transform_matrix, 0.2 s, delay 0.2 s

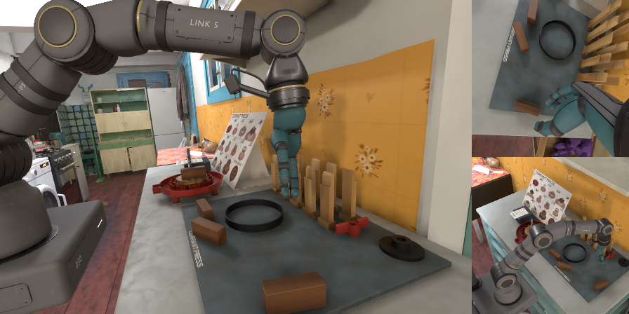R 516 -204 169, -33 -61 -72, 44 57 -69, 36, tips 13 15 105, 18 63 105, 4 64 106. Base. Camera 353 -484 282, 29 93 -20, 95 -31 -8
matrix: -0.833 0.442 -0.333 0.516 0.548 0.574 -0.609 -0.204 -0.079 -0.690 -0.720 0.169; gripper: 0.036; thumb: 0.013 0.015 0.105; index: 0.018 0.063 0.105; middle: 0.004 0.064 0.106
base: 0.000 0.000 0.000

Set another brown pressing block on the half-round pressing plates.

matrix: -0.942 0.288 -0.173 0.482 0.319 0.927 -0.195 -0.230 0.105 -0.239 -0.965 0.190; thumb: 0.013 0.014 0.105
